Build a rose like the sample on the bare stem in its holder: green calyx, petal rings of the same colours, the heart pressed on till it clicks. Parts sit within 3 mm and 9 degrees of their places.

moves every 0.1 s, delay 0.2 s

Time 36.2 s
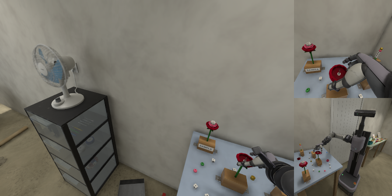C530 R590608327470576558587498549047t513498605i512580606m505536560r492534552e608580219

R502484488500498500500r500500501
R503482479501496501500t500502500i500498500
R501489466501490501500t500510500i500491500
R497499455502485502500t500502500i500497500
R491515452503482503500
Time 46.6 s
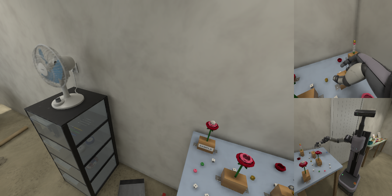C530 R621614303480562576597501525019t513518604i513562605m505536562r492534556e592612194

R555536485503515500500e492513501
R554537489503515500500e496513507
R549535493503514500500
R542531497502512500500
R533526501502509500500
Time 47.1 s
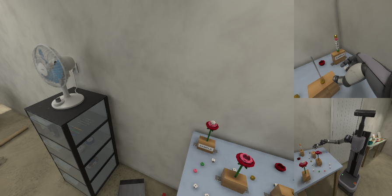C530 R643628297496559581600501505019t513517604i513562605m505536563r492534556e589617194

R524521503
R516516503
R510511503
R505506502500501500500
R502503502
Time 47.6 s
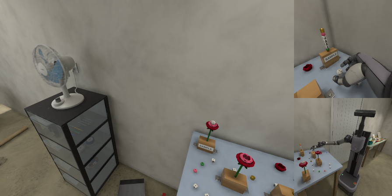C530 R653636298502557582600501497019t513517604i513562605m505536563r492534556e590619198

hold
hold
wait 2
R503501503500500499500
R507503505
R511507508
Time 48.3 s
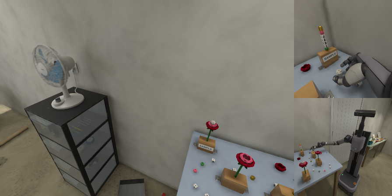C530 R654637298502557582600501496019t513517604i513562605m505536563r492534556e590619199

R513511510500500499500
R511514509
R507515506
R504514503
R501511501t500504500i500496500
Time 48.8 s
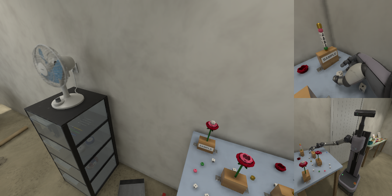C530 R658641301503557582600500496019t513517604i513562605m505536563r492534556e592619203

R500508501t500505500i500495500
Rt500505500
R499502500t500504500i500495500
Rt500504500i500495500
Ri500495500
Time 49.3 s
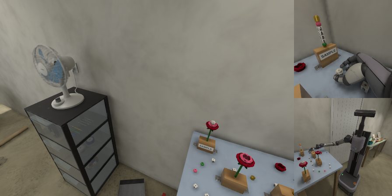C530 R659645302503557582600500496012t513522604i513557605m505536562r492534556e592620204

Rt500499500i500498500
Rt500503499i500495499m500500499r500500499
Rt500509497i501492497m500500498r500500497
Rt501512497i502490497m500500497
R499496501m500500497
